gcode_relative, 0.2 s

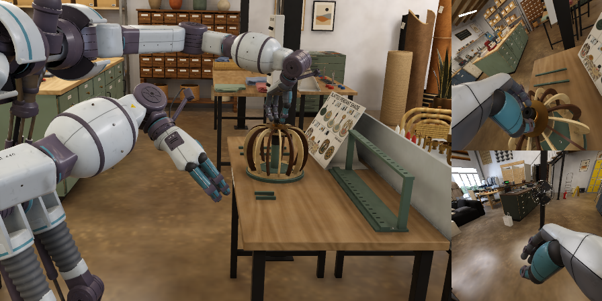R 607 -225 1063, 53 25 -81, 44 -90 0, 15, tips 21 40 154, 33 75 155, 9 75 155. L 651 599 1053, 0 -1 -100, 71 -71 0, 30, tips 21 -33 153, 33 -83 155, 9 -83 154. Base. Camera 827 -1150 1437, -20 94 -29, 98 22 2

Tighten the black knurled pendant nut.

T1 G91 G1 X0.0 Y0.0 Z0.0 A0.0 B0.0 C0.0 S14.3
T2 G91 G1 X0.1 Y0.5 Z0.2 A0.0 B0.0 C0.0 S27.7
T2 M100 (thumb) 0.1 -2.4 0.0
T2 M100 (index) 0.0 2.5 0.0
